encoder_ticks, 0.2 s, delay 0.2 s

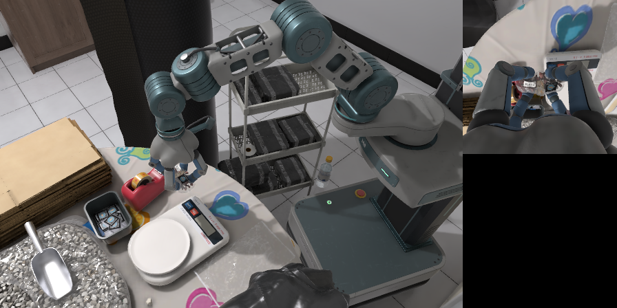R joints 14 -15 41 74 0 65 -60, 695 -30 115, 0 0 -100, 48 88 0, 34, tips 0 -27 156, 26 0 156, 0 26 156, -26 0 155. Torso joints 515. Camera 725 522 824, -19 -62 -76, -96 29 -1
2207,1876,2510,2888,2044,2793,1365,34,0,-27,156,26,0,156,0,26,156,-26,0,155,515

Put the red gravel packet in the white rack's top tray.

2323,1857,2442,3006,2043,2741,1315,19,0,-20,153,16,0,151,0,16,151,-16,0,151,515
